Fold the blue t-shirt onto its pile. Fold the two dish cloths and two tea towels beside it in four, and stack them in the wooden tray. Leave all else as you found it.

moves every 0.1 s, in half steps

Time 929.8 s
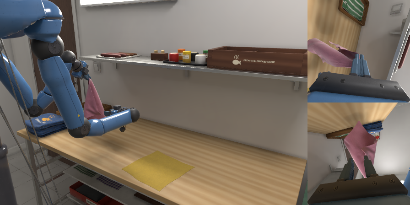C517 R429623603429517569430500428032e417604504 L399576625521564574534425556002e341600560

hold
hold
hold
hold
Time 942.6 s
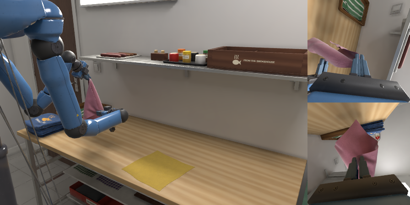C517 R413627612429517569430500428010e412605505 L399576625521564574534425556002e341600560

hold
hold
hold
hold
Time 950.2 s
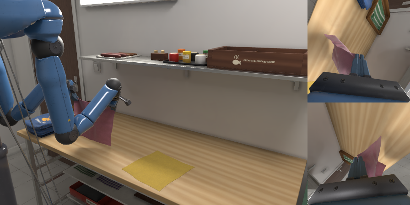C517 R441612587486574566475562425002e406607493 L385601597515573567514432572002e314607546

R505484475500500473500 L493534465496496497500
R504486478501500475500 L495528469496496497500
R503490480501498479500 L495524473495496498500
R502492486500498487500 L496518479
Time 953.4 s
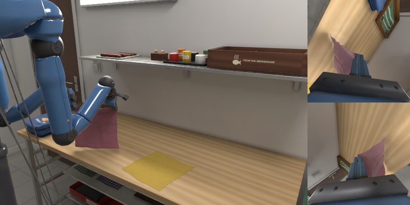C517 R443613588502578562490562422002e405607493 L384614595514578561510438577002e308607544

R506526546491500500500 L506528546491500500500
R506528546492500502500 L505528545491500500500
R506528546492500502500 L505528545491500500500
R507530544491500500500 L505528545492500502500
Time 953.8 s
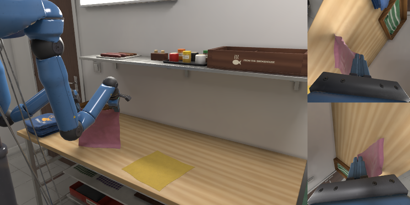C517 R445619598501582557490557418002e409605502 L386620606513582555511443582002e312607545

R505530545491500500500 L507530544492500502500
R505530545492500502500 L508530546491500500500
R505528545492500502500 L505528545491500500500
R504528543493500499500 L504528543492500502500
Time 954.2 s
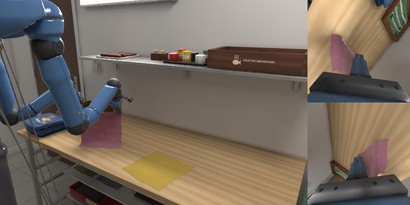C517 R446626608500586551490551414002e413603511 L387627616513586550511449585002e316607548

R504530543496500500500 L506530542494500501500
R505530540496500500500 L505530540496500500500
R506530538 L506530538
R505530536498500501500 L506530538498500501500
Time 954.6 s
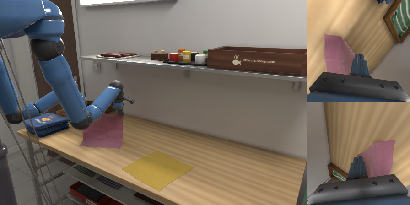C517 R447633618501588548490547413002e415600519 L388634625512588546512452587002e320606552

R503530537498500501500 L505530536
R502530535 L504530534
R503528532 L505530531499500498500
R504526529 L504528529
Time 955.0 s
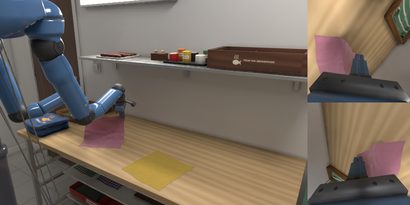C517 R448640626500588547490547412002e417598525 L390641633512588545512453588002e323605555

R503528528 L503526528
R503526528504500498500 L503526528503500501500
R504524525506500499500 L502526526506500499500
R503524523506500499500 L503524523508500498500
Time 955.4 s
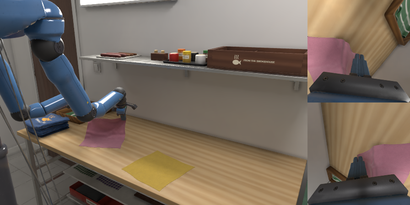C517 R448646632501587549490549413002e418595529 L390647639512587547512451587002e325605558

R501522515506500499500 L503520514508500498500
R501518506509500500500 L501518506508500498500
R500516496511500499500 L499516494509500500500
R498514483511500499500 L498512483509500500500
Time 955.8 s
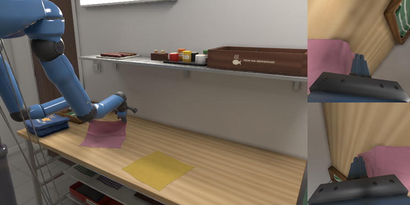C517 R449651634501584554490554416002e418596528 L391652641513584553511446583002e324605557

R496510471511500499500 L496512471511500499500
R496508462513502498500 L495510464513500498500
R494510458513502498500 L494510458513500498500
R494512458513500498500 L493512456513500498500
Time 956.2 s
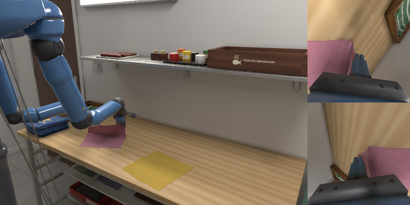C517 R448654626502579561490561422002e415601517 L390654634514579560511439578002e318606550

R496514462513500498500 L493514461513500498500
R495514464511500499500 L495514464510500497500
R496516466511500499500 L497516468510500497500
R496518471511500499500 L496518471511500499500
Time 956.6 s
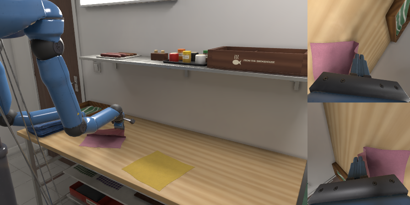C517 R447657618503573568491568427002e411605506 L389658625515573567509432573002e311607545

R496520471511500499500 L496520471511500499500
R498520470510500497500 L496520471511500499500
R498520474508500498500 L496518475508500498500
R496516479506500499500 L496516479506500499500
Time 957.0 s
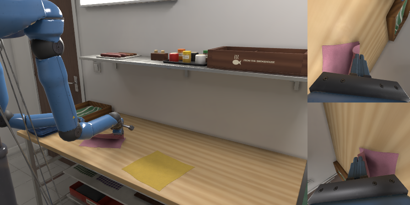C517 R446661612504569573492573432002e408606499 L388662620515568572509427568002e308607544

R497512486504500500500 L497512486504500500500
R499508489504500500500 L499508489504500500500
R500504496 L499504494
L499502498
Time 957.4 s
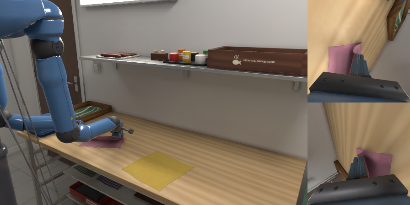C517 R446663609504566575492575435002e407606496 L387664617515565574509424565002e306607543

hold
hold
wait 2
R498502496 L498500496
R497504490 L498504492
